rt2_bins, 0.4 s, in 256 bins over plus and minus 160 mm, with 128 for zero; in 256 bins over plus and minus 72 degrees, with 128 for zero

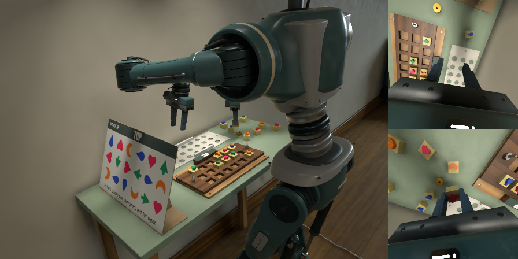R 441 -249 94, 0 0 -100, -62 78 0, 28. L 462 84 189, 8 18 -98, 100 -1 8, 46. Base. Camera -373 764 628, 68 -62 -40, -70 -71 -9

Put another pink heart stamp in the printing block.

0 111 199 128 128 128 150 194 166 174 86 120 128 134 148 128 128 128
